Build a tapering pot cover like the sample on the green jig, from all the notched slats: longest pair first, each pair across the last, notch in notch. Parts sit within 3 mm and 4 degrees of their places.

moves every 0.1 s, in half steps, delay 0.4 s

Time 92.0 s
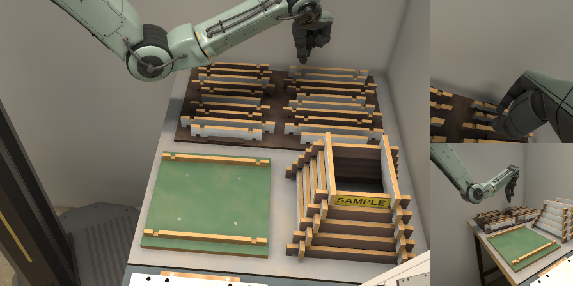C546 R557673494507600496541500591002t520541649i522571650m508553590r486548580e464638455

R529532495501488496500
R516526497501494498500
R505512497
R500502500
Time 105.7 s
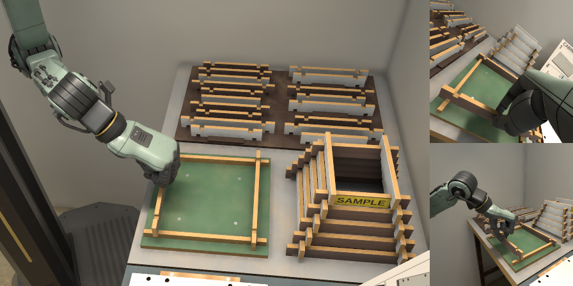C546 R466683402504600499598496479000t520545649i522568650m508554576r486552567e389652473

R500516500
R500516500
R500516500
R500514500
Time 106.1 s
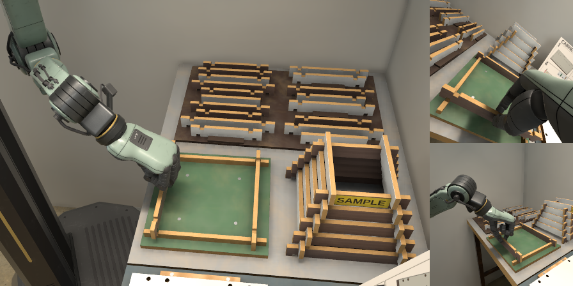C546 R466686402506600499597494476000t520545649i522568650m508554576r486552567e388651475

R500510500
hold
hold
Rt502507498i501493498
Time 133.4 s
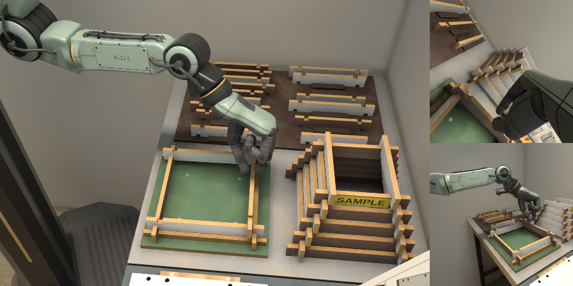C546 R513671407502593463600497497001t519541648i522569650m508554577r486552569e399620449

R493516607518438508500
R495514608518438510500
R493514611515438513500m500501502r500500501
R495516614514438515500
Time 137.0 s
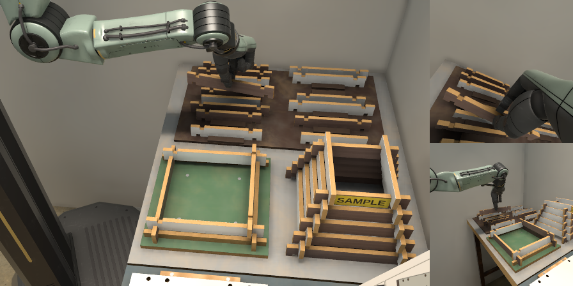C546 R503672469501600501549498587000t519544648i522567650m508553582r487548573e409621447

R448486395498562499500
R439484396498562499500
R433484401497560501500m500501499r500502499
R431490406497554501500
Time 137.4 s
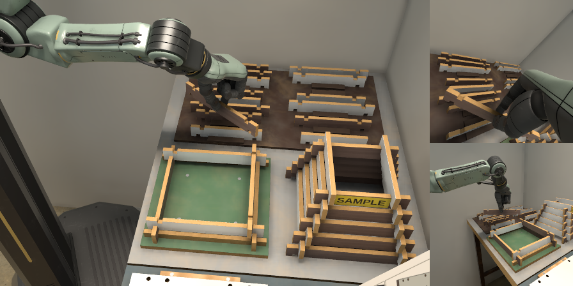C546 R495667440503600502586497551000t519544648i522567650m508553577r486550569e392620453

R432496413497548501500
R436514418497542501500
R440538426497538501500
R460550449497526501500
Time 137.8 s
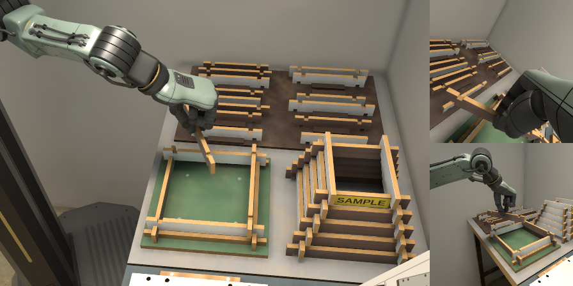C546 R481664418504600502600496509000t519544648i522567650m508554576r486552568e385617465

R481550479497514501500
R496534494
R498514499
hold
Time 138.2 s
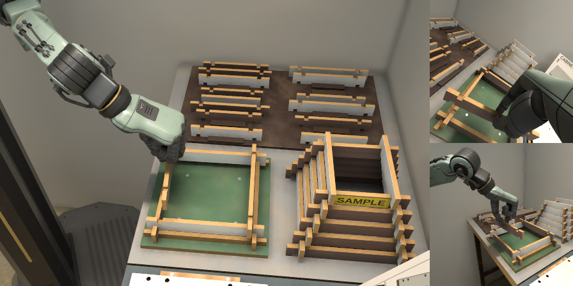C546 R469670402505600501598495482000t519544648i522567650m508555576r486552567e388616474

hold
R501508498500504500500
R501514498501506498500
R500516500
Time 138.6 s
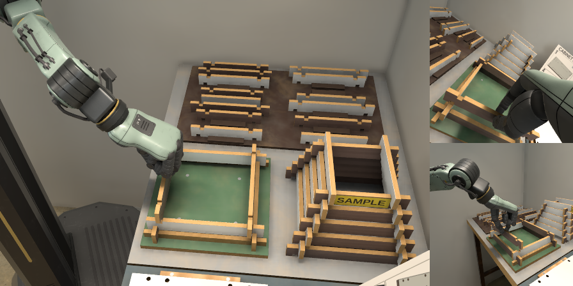C546 R469675402505600500598495479000t519544648i522567650m508555576r486552568e387615474

R501516498501500498500
R500516500
R500514500
R500514500
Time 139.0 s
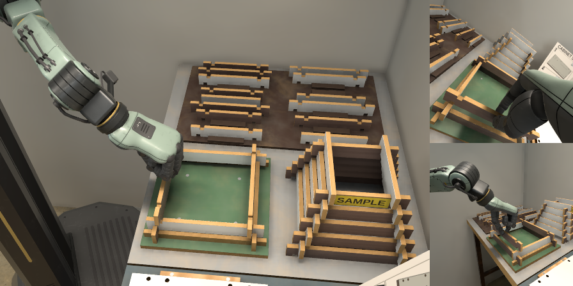C546 R469677401505600500597495477000t519544648i522567650m508555576r486552568e387615475

R500514500
R500508500
R500504500
hold
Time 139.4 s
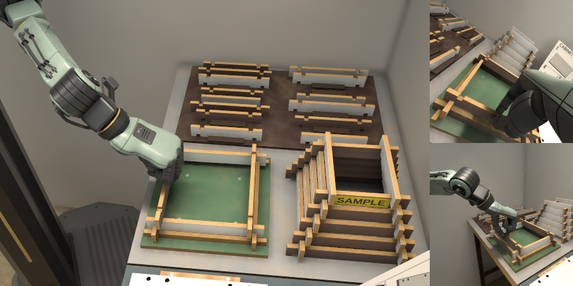C546 R469681401506600500597494477000t519544648i522567650m508555576r486552568e388615474

hold
R500502500t501505499i501495499
Rt499500500i500500501
Rt500499500i500501500
R500498500
R502476501t501499500i500501499
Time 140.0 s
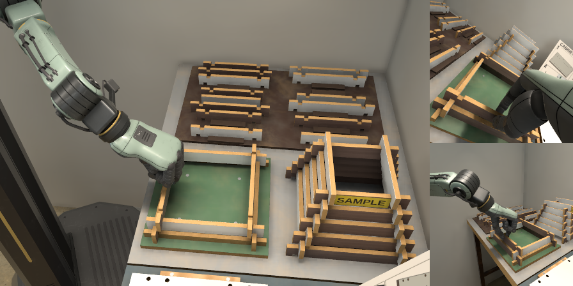C546 R469681401506600500597494477000t519544648i522567650m508555576r486552568e388615474

R506456506498496499500
R531448522496484501500t500499500i499502500m500500501r500500501
R555448539492476504500i500503500m500498504r500498505
R569462546491472503500i500502500m500499504r500497508
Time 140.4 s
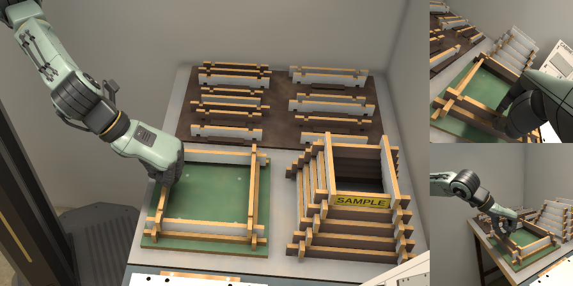C546 R469679401506600500597494477000t519542648i522568650m508555576r486552568e387615474

R576484550489468501500m500500506r500497508
R580494553489464501500m500500504r500499506
R585500561488456498500m500500503r500499504
R594506568484450497500m500498505
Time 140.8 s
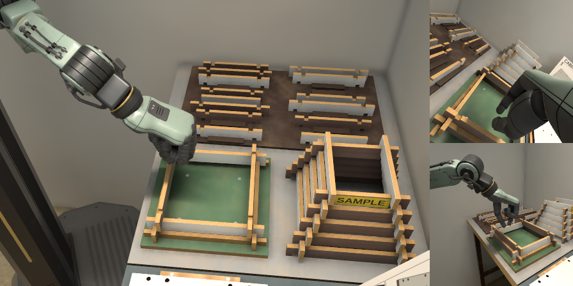C546 R479669409504600495600495493001t519541649i522571650m508553579r487550572e384616468

R597510571483446494500m500498505
R596510573483442493500m500499504r500500501
R591510576484442491500m500501502
R589510577485442489500m500501502
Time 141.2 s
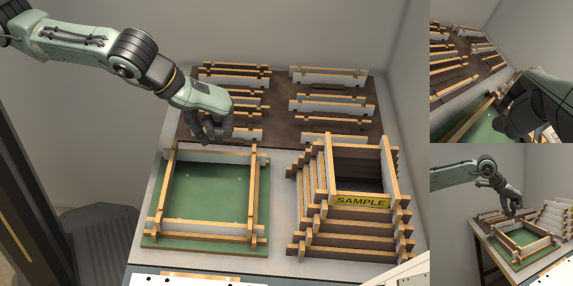C546 R498669422507599485597497526001t519541648i522571650m508553584r487548579e389619455

R585510580487442487500
R584512584488444486500
R583512588490446484500
R581512589492448485500
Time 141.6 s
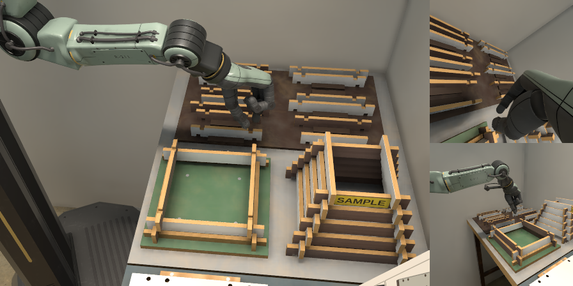C546 R519671438521595477576499565001t519541648i522571650m508552589r487548580e404621448

R575510592494454486500
R575510594496460486500
R572510595499472491500
R572510597499484496500
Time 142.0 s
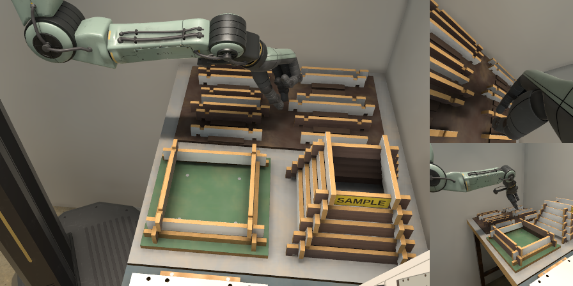C546 R538674458539590481543500590001t519541648i522571650m508552590r487548580e421619446

R571512599
R570514596
R563516585
R554518574
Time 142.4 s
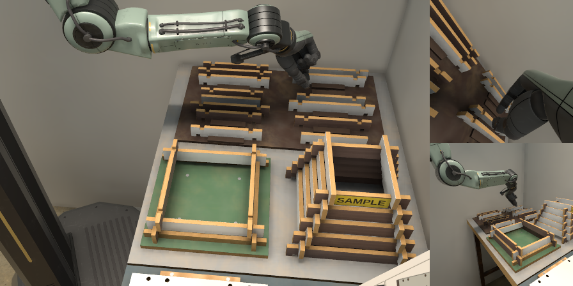C546 R555676480548587488523501597001t519541648i522571650m508552590r487548580e440615450

R542522560
R528528538
R515526519
R506514508
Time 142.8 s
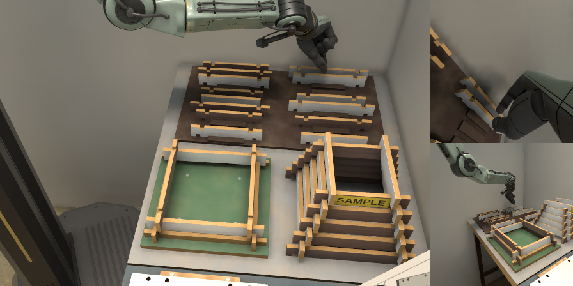C546 R569680499548587488522501597001t519541648i522571650m508552590r487548580e457606458

hold
hold
R500518506m499500500
R503528505
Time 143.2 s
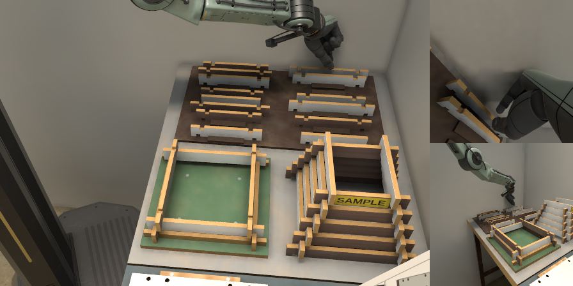C546 R572684504549587490522499598001t519541648i522571650m508553590r487548580e465600461

R503534505494502500500
R503532505
R500522506m500500499
hold
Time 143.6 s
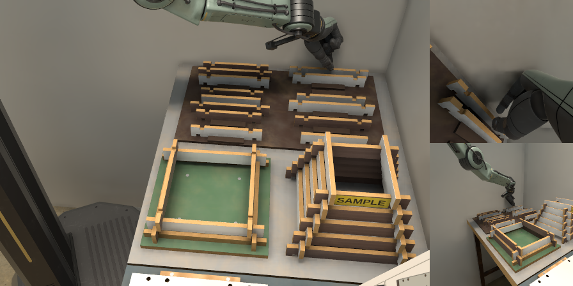C546 R572686505549587491522497598001t519541648i522571650m508553590r487548580e466600461

hold
hold
R501510504t500503500i500497500
Rt500504500i500495500
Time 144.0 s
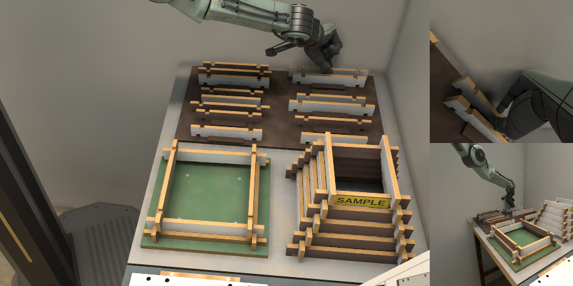C546 R573690505549587492522497598001t519541648i522571650m507553589r487548580e469597462

Rt500504500i500495500
R500504506t500501500i500498500
R500486506t501504498i501495498r500500499
R500466506t501508497i501492496m501500496r500500496
R494452498t502510496i502490496
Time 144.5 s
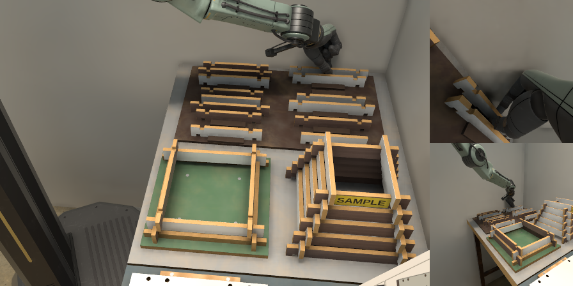C546 R573690505549587492522497598000t519543649i521569651m507553589r487548580e470596462

R483450486t501510497m500500496r500500496
R476456476m500500496r500500497
R469464460i501491497m500500496r500500497
R452476440500500500500m500500496r500501497
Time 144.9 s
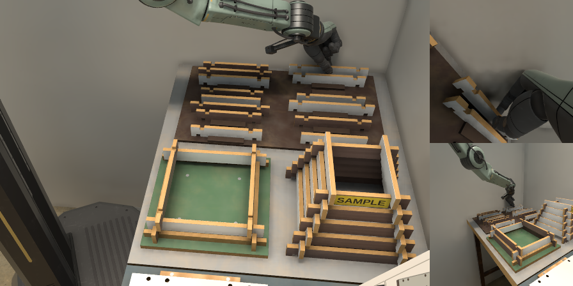C546 R572685505549587492521497598000t519544648i522567650m508553587r487548577e463602461

R436486425m500500496r500501497
R424490417
R419490413500500500500m500500497r500501497
R418494410502500501500
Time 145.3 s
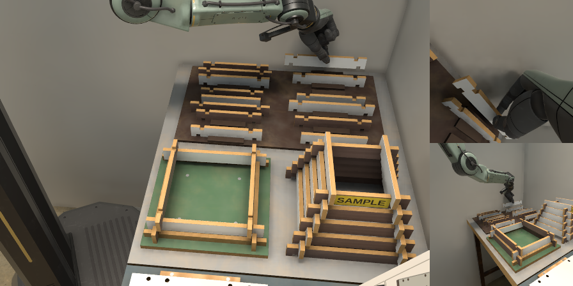C546 R566676499549586490522499598000t519544648i522567650m508553582r487548573e450610456

R420496409m500501498r500501498
R423496408501500503500
R423494406501498503500m500501499r500502499
R426494403502498501500
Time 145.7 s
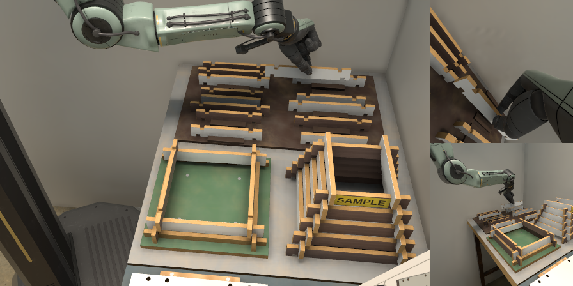C546 R549673480550586491521498598000t519544648i522567650m508553578r487550570e431617448

R429494401
R431494400501500503500
R434494399501500503500
R437496396
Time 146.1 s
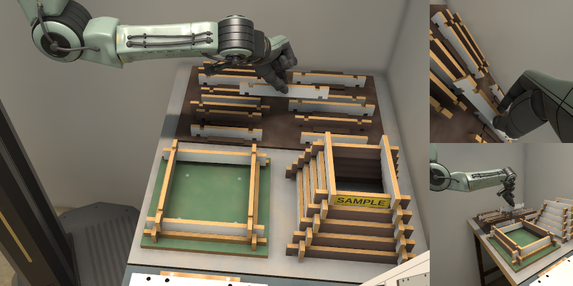C546 R534672463550587493520496598000t519544648i522567650m508554576r486551568e419620446

R440494392500500500500
R443494391502500501500
R445494392501500503500
R447494390
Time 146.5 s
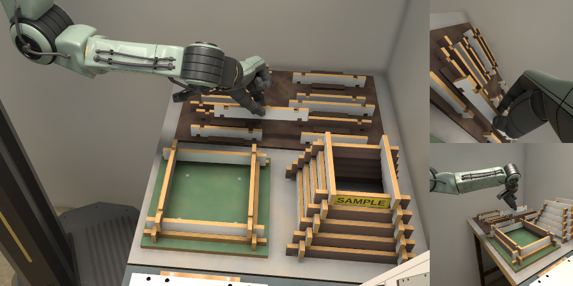C546 R517670438550586496519494598000t519544648i522567650m508554576r486552568e409621446

R450494389499500502500
R450494387501500503500
R450496389
R450498394
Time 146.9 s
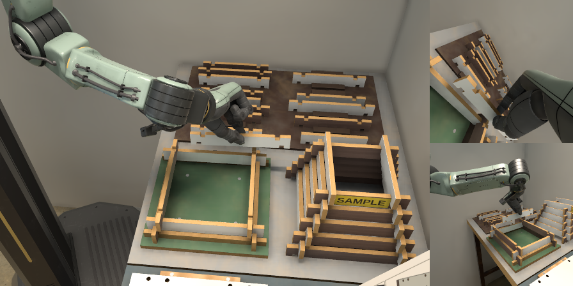C546 R504668414551586498518492598000t519544648i522567650m508554576r486552568e412620441

R455502404499500502500
R470514436
R486526470
R495520490
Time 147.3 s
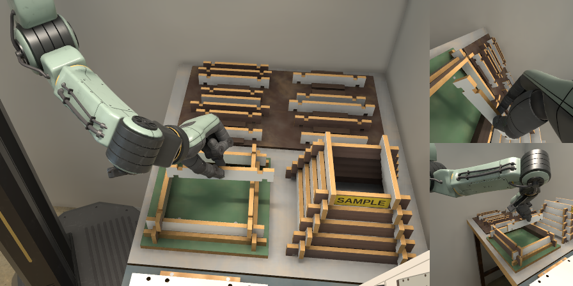C546 R494667390551586499517491598000t519544648i522567650m508554576r486552568e417618429

hold
hold
R498500499499500502500
R500500500
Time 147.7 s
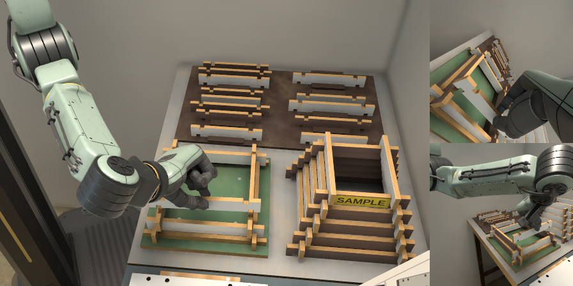C546 R489670379550586500517490598000t519544648i522567650m508554576r486552568e418617423

R502502501
R502508501499502502500
R500514500
R500516500500502500500
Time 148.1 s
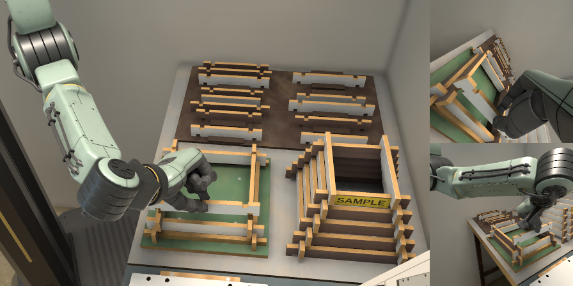C546 R488671378550587499517491598000t519544648i522567650m508554576r486552568e418617423

R500516500
R499514502
R500514500
R500514500
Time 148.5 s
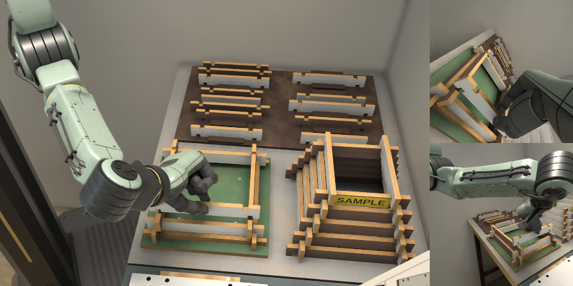C546 R489673378549587498518491598000t519544648i522567650m508554576r486552568e418617423

R498510499
hold
R500502500
Rt501507498i501492497
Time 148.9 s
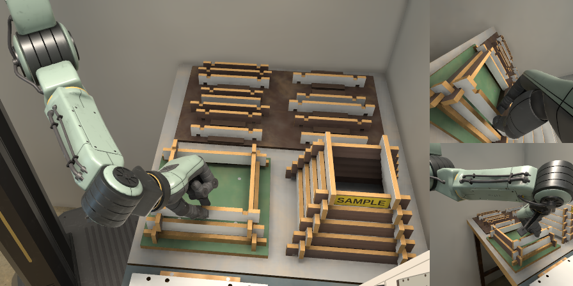C546 R489677378549587498519491598000t519544648i522567650m508554576r486552568e419617423

Rt501506499i501493498
Rt501503499i501497499
R499500502t500501500i500499500
Rt500500499i500501500
R500500500t500499500
R500488500
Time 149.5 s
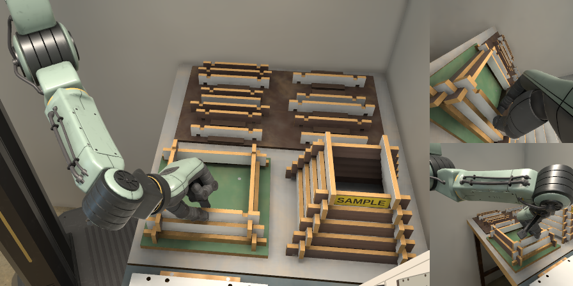C546 R489677378549587498519491598000t519544648i522568650m508554576r486552568e419617423

R502466501
R517450518
R542444547499500502500i500501500m500501504r500498505
R563458571t501499500i500502500m500498508r500499506
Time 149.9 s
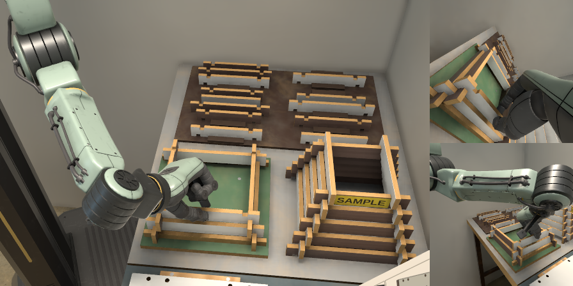C546 R488676378549587498519491598000t519543648i522569650m508554576r486552568e418617423

R575482585499500502500m500496507r500499506
R582500590497500501500m500499507r500499506
R582512592r500498505
R582516592500502500500m500501504r500498504
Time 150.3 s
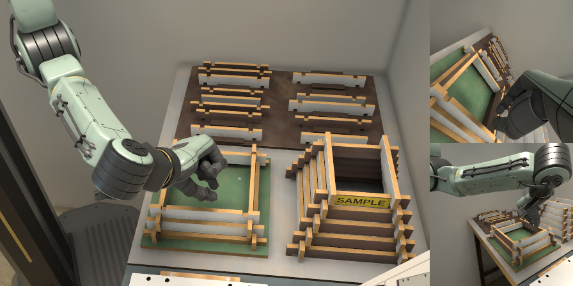C546 R497666388548588498519492598000t519543648i522570650m508554580r487550572e419618428

R582516592499502502500
R582516592499500502500m500500502r500500501
R582516592500500500500r500500501
R582516592498500499500
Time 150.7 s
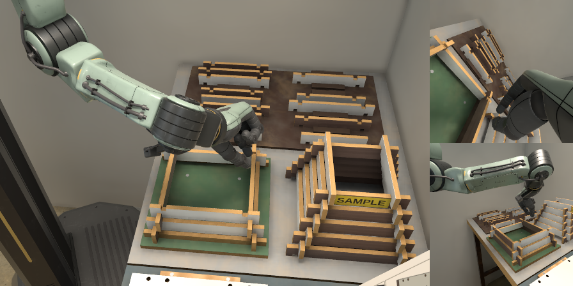C546 R515667408545589495520495598001t519542648i522571650m508553587r487549578e421619434

R582516592497502501500
R582516590499502502500
R582516590499500502500
R582518592
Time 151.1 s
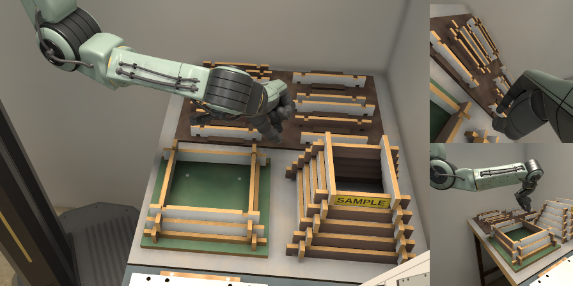C546 R533671428543590494521497598001t520542648i522571650m508553589r487548580e428617437

R582520592500500500500
R577522588500500500500
R571526580500500500500
R557530565
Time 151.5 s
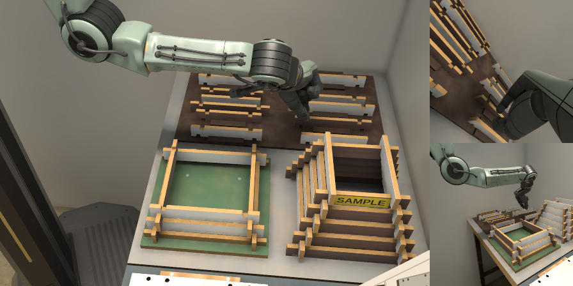C546 R551675448540591492522499598001t520542648i522571650m508553589r487548580e442614440

R537532541498500499500
R517526520
R504512506501500498500
hold
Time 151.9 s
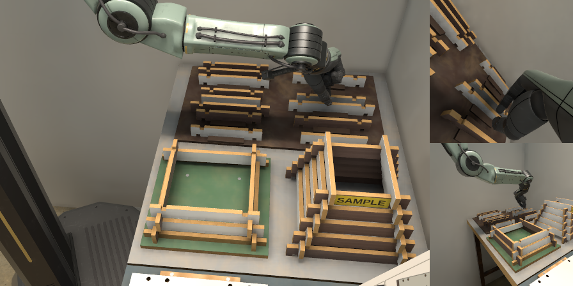C546 R565680465539592491522500598001t520542648i522571650m508553589r487548580e455608443

hold
hold
R501512498
R501522498
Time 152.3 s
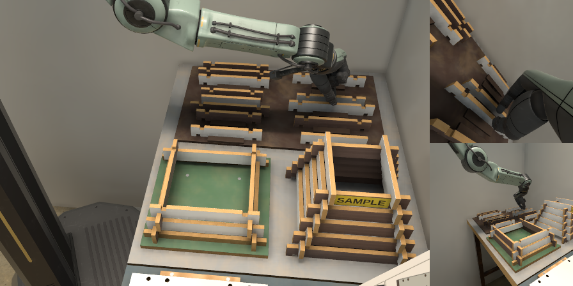C546 R568684469539591491522501598001t520542648i522571650m508553589r487548580e462603446

R501526498
R500522500
R500512500
hold
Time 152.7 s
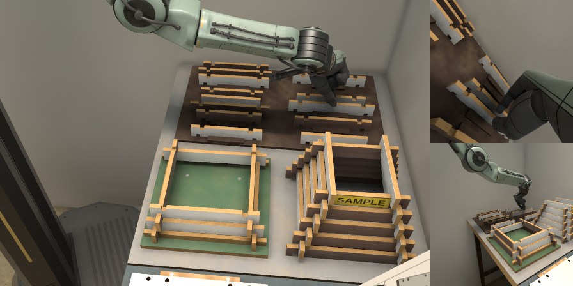C546 R568687468540591491522500598001t520542648i522571650m508553589r487548580e463603445

R498500499
hold
Ri500499500
Rt500503500i500496500
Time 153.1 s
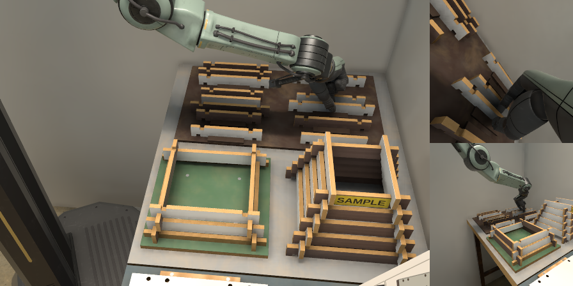C546 R569690468540591491522500598001t520542648i522571650m508553589r487548580e465601445

R500502500
Ri500496500
R500496500t500501500i500498499
R500474500t501505499i501494498m500500498r500500497
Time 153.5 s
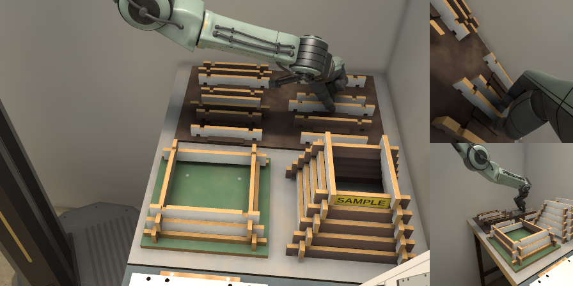C546 R568690468540591491522500598000t520542648i522570650m508553589r487548580e465602445

R498452499t501509497i502491496m500500496r500500496
R484444491
R466446481t501510497i502491497m500500496r500500496
R455450471502500501500m500500496
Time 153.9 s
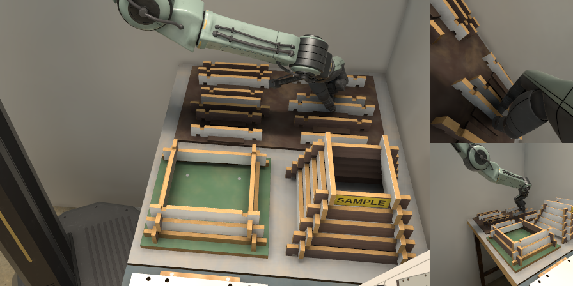C546 R568688468540591491522500598000t519543649i522568650m508553589r487548579e463603445

R434462458m500500496r500500497
R415474445502498501500i501490497m500500496r500501497
R404480440504498499500
R399482436m500500496r500501497
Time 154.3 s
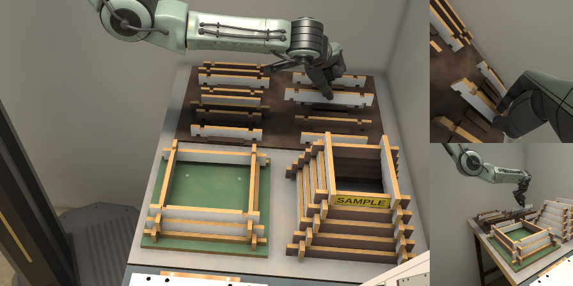C546 R563677465540591491522500598000t520544648i523568650m508553584r487548574e456607445

R395484435504498501500
R395484435i501491497m500501497r500501497
R397486435504498501500
R397486435504498501500
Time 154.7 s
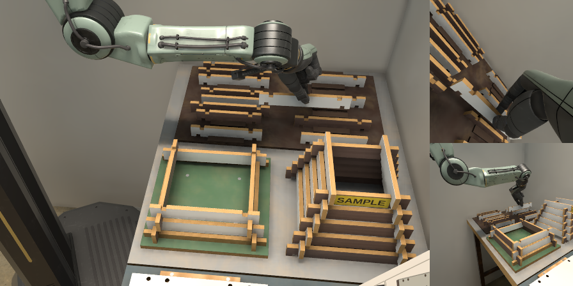C546 R541670451541591494521497598000t519544648i522567650m508553579r487549571e432617442

R396486433503498503500r500502499
R395490435503498503500
R400500438
R409510443501498503500
